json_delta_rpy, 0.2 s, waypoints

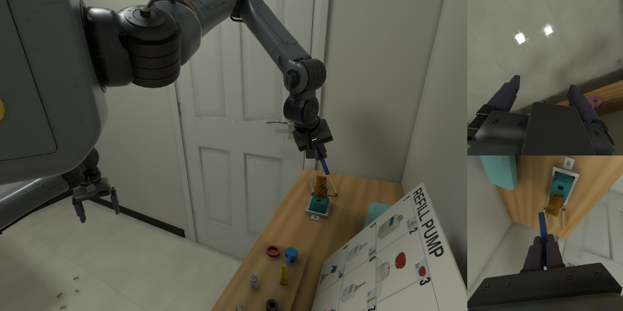R 109 -708 213, 24 -59 -77, 54 74 -40, 12. L 392 -24 31, 0 0 -100, 0 -100 0, 94. Base. Camera -414 -210 479, 87 -34 -36, -39 -92 -5

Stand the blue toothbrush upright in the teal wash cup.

{"right": {"position": {"x": -14.3, "y": 13.3, "z": -13.1}, "rotation": {"roll": 3.1, "pitch": -8.0, "yaw": -4.7}, "grip": 0.08}, "base": {"forward": 0.0, "left": 0.1, "turn_left": 0.0}}
